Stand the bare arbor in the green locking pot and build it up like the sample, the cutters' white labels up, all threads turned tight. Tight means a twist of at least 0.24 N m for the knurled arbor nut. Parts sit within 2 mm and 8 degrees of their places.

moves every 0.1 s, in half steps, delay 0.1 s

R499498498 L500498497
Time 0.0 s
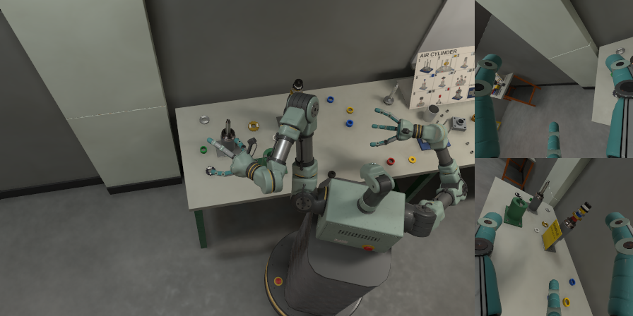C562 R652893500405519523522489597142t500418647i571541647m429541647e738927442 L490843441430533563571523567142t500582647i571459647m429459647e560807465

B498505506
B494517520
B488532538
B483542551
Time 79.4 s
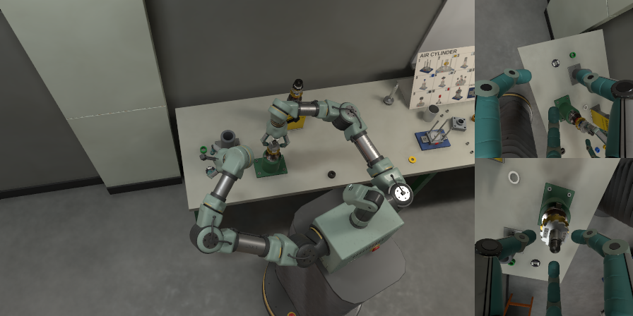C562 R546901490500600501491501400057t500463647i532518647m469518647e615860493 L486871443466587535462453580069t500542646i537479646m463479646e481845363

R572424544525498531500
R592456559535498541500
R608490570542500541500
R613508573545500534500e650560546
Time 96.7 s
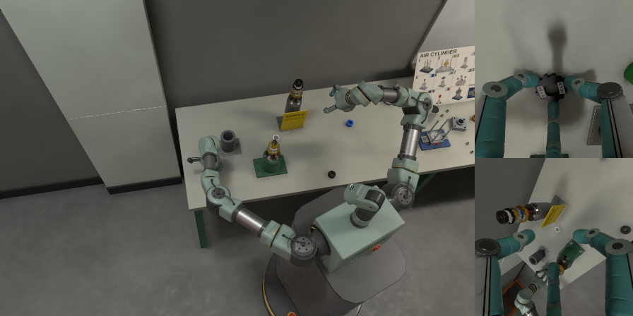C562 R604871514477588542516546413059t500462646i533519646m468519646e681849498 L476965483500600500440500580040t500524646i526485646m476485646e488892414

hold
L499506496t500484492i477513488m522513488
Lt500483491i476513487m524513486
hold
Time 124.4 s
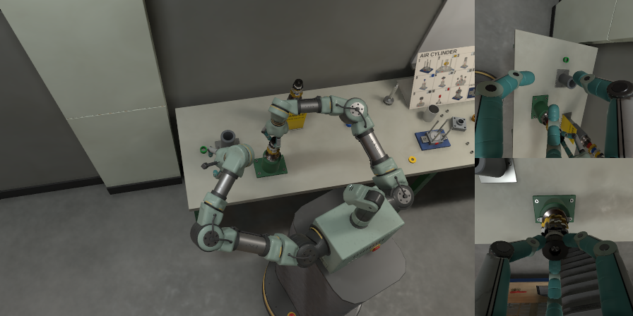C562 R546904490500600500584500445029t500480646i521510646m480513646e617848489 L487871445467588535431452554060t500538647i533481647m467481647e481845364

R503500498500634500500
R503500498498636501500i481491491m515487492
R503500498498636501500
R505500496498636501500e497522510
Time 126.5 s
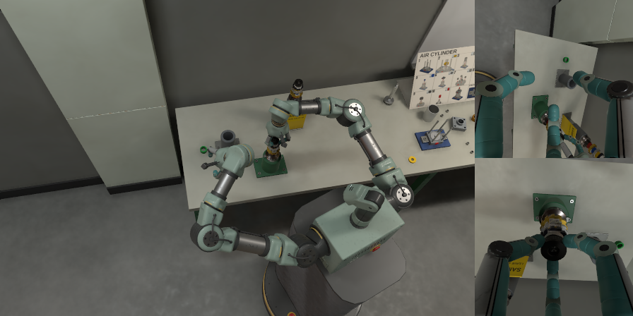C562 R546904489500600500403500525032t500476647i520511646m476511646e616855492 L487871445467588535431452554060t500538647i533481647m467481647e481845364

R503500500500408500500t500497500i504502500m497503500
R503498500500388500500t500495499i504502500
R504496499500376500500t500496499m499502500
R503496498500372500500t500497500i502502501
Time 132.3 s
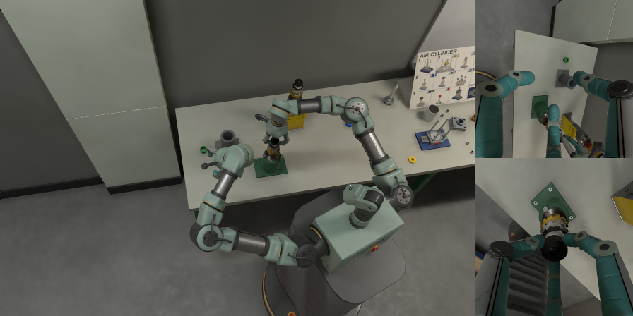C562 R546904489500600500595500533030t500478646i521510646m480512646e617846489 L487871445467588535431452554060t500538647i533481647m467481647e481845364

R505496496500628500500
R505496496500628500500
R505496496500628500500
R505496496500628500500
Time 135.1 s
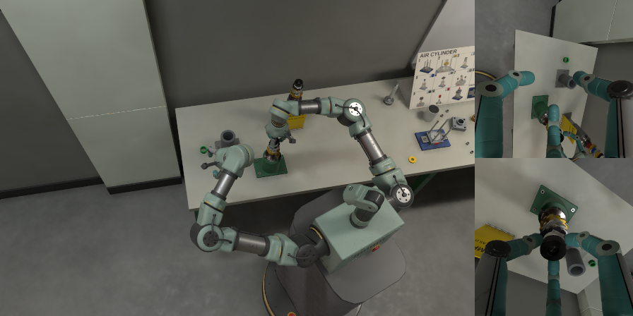C562 R546905489500600500406500465039t500473647i524513646m475514646e617853491 L487871445467588535431452554060t500538647i533481647m467481647e481845364

R503498498500374500500m499500500
R503498498500372500500i501501500
R504496499500374500500
R504496499500374500500
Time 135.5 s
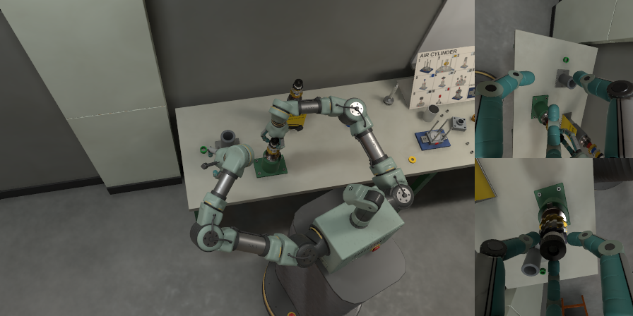C562 R546905489500600500461500408043t500470647i525515646m474515647e617850490 L487871445467588535431452554060t500538647i533481647m467481647e481845364

R504498499500374500500
R503498498500372500500
R503498498500372500500
R503498498500374500500
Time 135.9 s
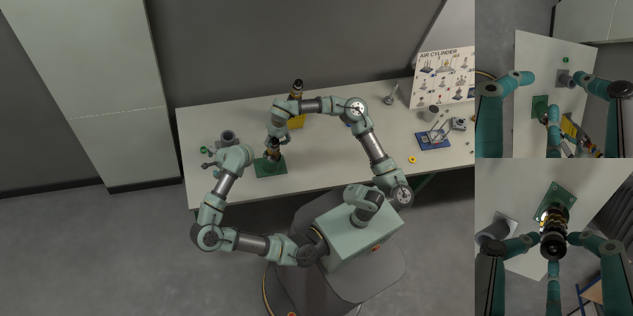C562 R546905489500600500541500409044t500470647i526515646m474514647e617848489 L487871445467588535431452554060t500538647i533481647m467481647e481845364

R504498499500374500500
R504496499500374500500
R503496500501372502500
R502496499501374502500
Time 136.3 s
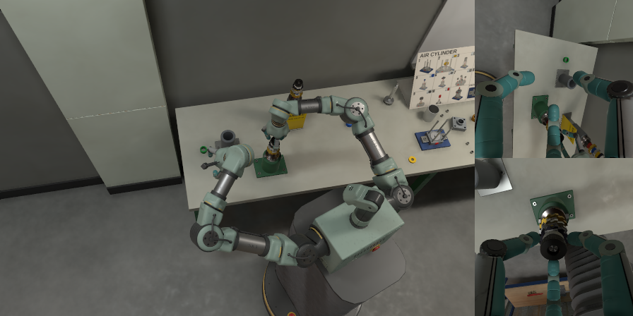C562 R546905489500600500594500467044t500470647i526515646m474514647e617847489 L487871445467588535431452554060t500538647i533481647m467481647e481845364

R504498499500374500500
R504498499500374500500
R504498499500372500500
R503498498500372500500
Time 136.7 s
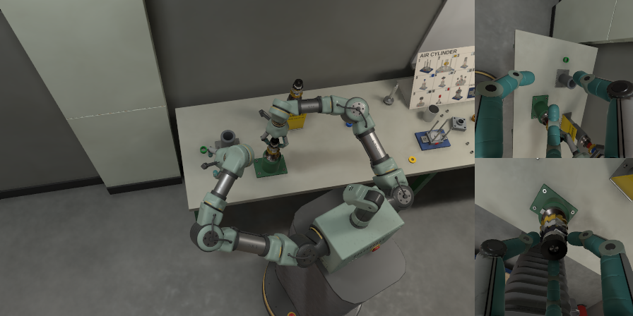C562 R546905489500600500589500545044t500470647i526515646m474514647e618845488 L487871445467588535431452554060t500538647i533481647m467481647e481845364

R503498498500374500500
R503498498500374500500
R504496499500374500500
R504496499500374500500
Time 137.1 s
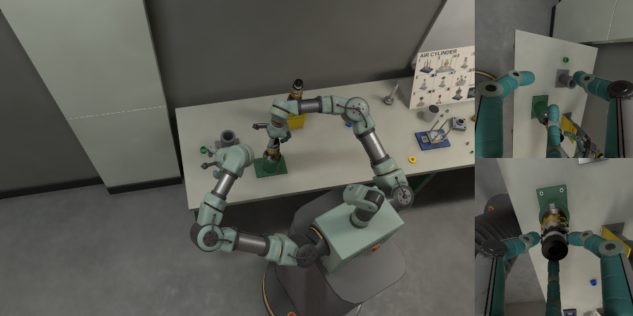C562 R546905489500600500528500596044t500470647i526515646m474514647e617845488 L487871445467588535431452554060t500538647i533481647m467481647e481845364

R503496500500374500500
R502498499500380500500
R503498498500418500500
R503498498500460500500
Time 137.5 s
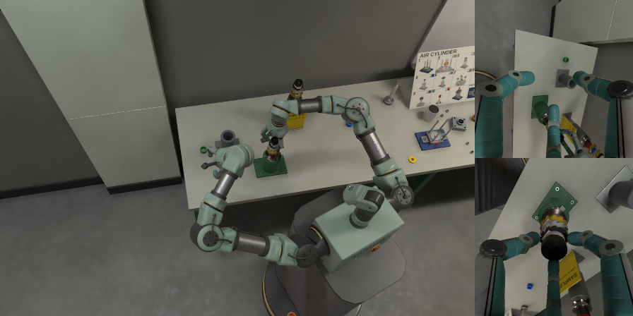C562 R546904489500600500453500588044t500470647i526515646m474515647e617844487 L487871445467588535431452554060t500538647i533481647m467481647e481845364

hold
hold
hold
Rt500505500i496498500m504498500
R504498499500502500500
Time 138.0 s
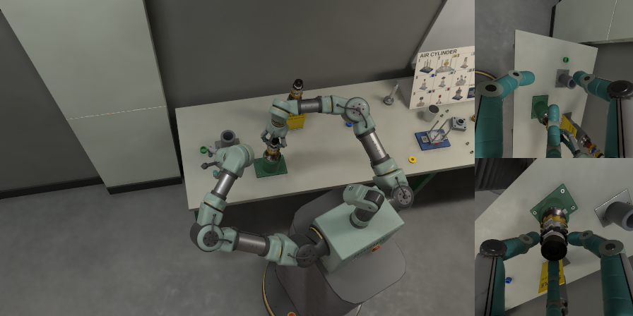C562 R546904489500600500444500583043t500470647i526515646m474514647e617844487 L487871445467588535431452554060t500538647i533481647m467481647e481845364

Rt500505500m504498500
R504498499500504500500t500505500i496498500m504498500
R503498498501506502500t500505500i497498500m504498500
R503498498501512502500t500501500i496498500m501500500
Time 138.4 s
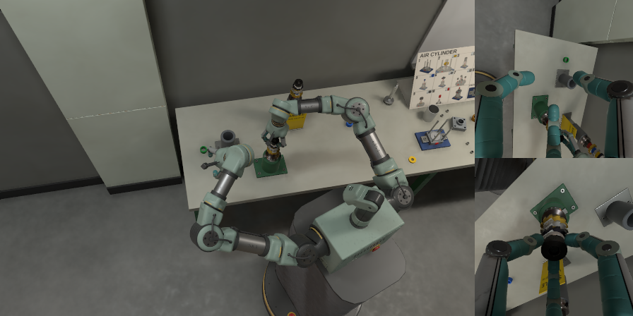C562 R546905489500600500446500584033t500477647i521512646m478512647e617844487 L487871445467588535431452554060t500538647i533481647m467481647e481845364

R503498498500528500500t500505498i494497498m507496497
R503498500500550500500t500511495i487493494m514491493
R503498500500582500500t500513494i484491492m517489491e495514504
R503498498500608500500t500510496i487493494m513491494
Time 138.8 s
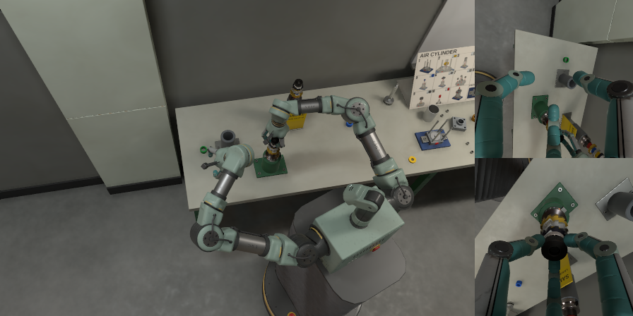C562 R546905489500600500466500594030t500478646i520511646m480512646e617844487 L487871445467588535431452554060t500538647i533481647m467481647e481845364

R503498498501624502500
R504498499501628502500t500510496i487494494
R504498499501628502500t500512495i485493493m514490493
R504498499498628501500t500513494i483492491m516489491
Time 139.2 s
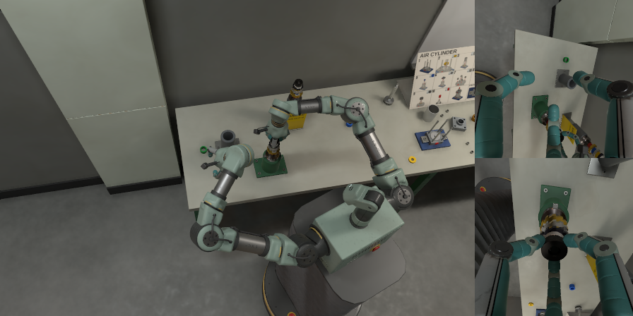C562 R546905489500600501541499591030t500478646i520511646m480512646e617846488 L487871445467588535431452554060t500538647i533481647m467481647e481845364

R504498499498628501500t500515493i482491490m517488490
R504498499498628501500
R505496496500630500500m517488491
R505496496500630500500
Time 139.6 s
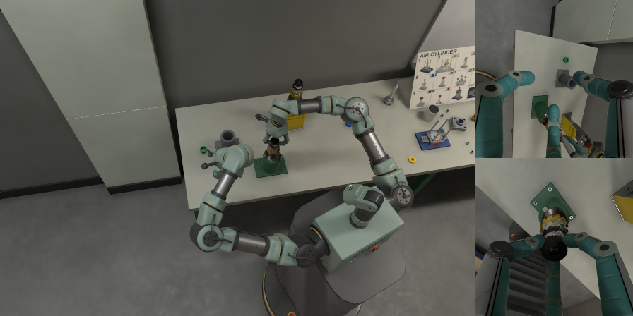C562 R546905489500600500595500532029t500478646i520511646m480512646e617847489 L487871445467588535431452554060t500538647i533481647m467481647e481845364

R505496496500628500500
R505496496500628500500 L503496498
R505496496500628500500
R505496496500628500500
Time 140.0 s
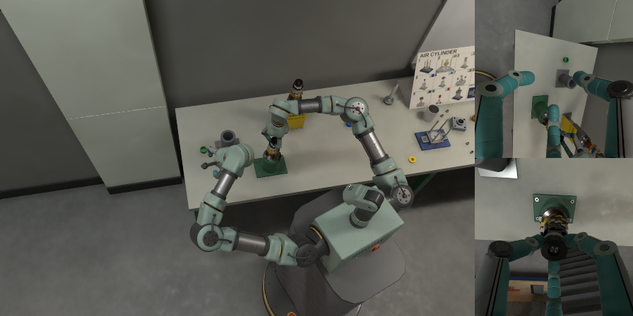C562 R546905489500600500588500452029t500478646i520511646m480511646e617848489 L487871445467588535431452554060t500538647i533481647m467481647e481845364

R505496496500628500500e494516505
R505496496500628500500
R504496495500630500500
R502496496500628500500i482492491
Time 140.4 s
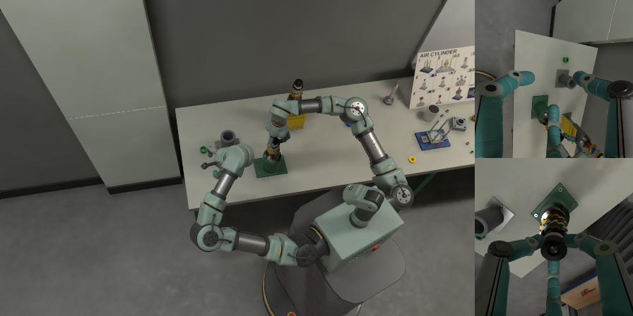C562 R546905489500600500524500403029t500478646i520511645m480511646e617850490 L487871445467588535431452554060t500538647i533481647m467481647e481845364

R502496496500628500500
R502496496500628500500
R502496496500628500500
R502496496500628500500
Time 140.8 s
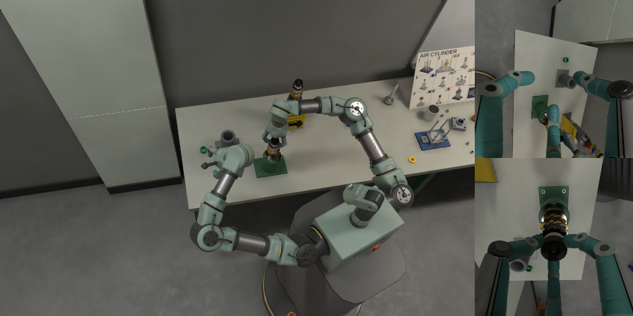C562 R547905489500600500445500416029t500478646i519511646m480511646e617851491 L487871445467588535431452554060t500538647i533481647m467481647e481845364

R503496498501628502500
R503496498501628502500
R503496498500628503500e495522506
R503496498498622501500
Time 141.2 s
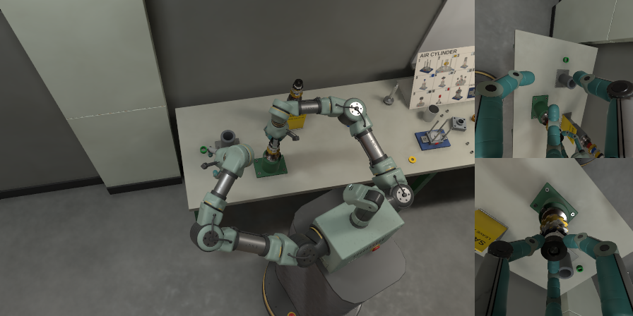C562 R547905489500600501401500483029t500478646i519511645m480511646e617854492 L487871445467588535431452554060t500538647i533481647m467481647e481845364

R503496498498584501500
R503496498500540500500
hold
hold
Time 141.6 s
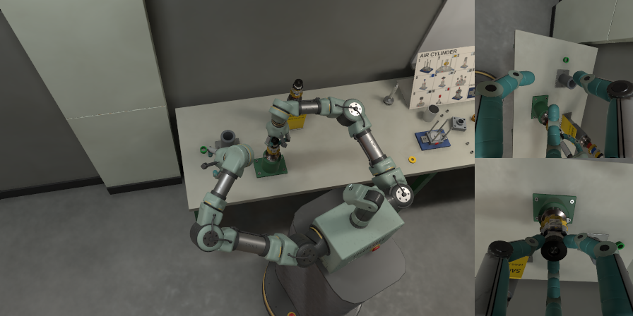C562 R547905489500600500405500530029t500478646i519512646m479511646e617856492 L487871445467588535431452554060t500538647i533481647m467481647e481845364

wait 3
R502494499
hold
hold
R503494498500496500500t500511495i487493494m514491493
R503494498500488500500t500504498i496498498m505497498
